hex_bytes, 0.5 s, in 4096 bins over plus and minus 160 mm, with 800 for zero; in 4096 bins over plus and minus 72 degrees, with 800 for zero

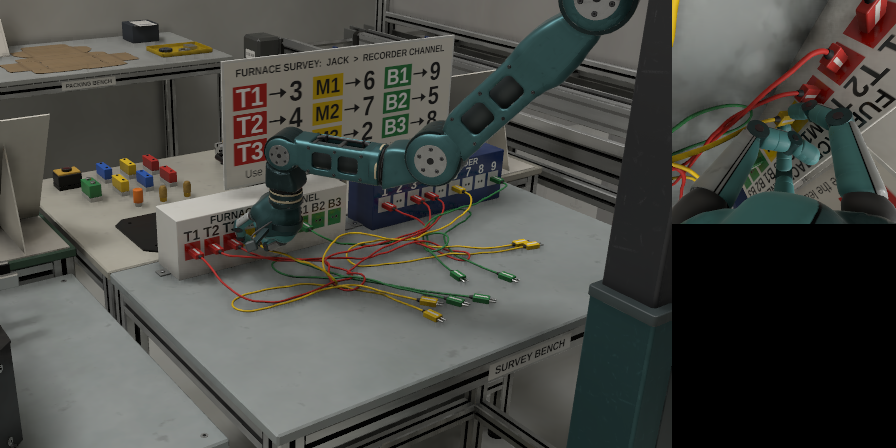R -133 675 1514, -40 72 57, -42 -69 58, 25, tips 0 29 106, 12 7 149, -16 9 151. Base. Camera 730, 1 39 92, 100 -3 0

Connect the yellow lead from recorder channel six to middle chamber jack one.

800800800800800800C0E80080080090589A8376D18B384F800800800
